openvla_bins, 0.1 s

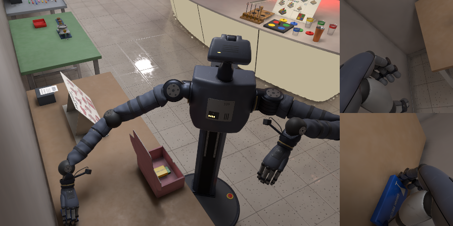R -464 470 1338, -31 83 46, 53 56 -64, 94, tips 15 -8 124, 21 102 125, 4 100 125, -12 98 121, -28 98 106. L 377 242 1133, -2 77 64, 70 -45 56, 40, tips 15 -20 124, 21 -75 126, 4 -75 126, -12 -75 122, -27 -77 109. Base. Camera 2045, 3 -77 -64

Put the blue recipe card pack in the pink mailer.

128 128 128 128 128 128 206 128 129 128 128 127 128 128 127 128 128 128 128 128 128 128 128 128 128 128 128 128 107 128 128 128 128 128 128 128 128 128 128 128 128 128 128 128 128 128 128
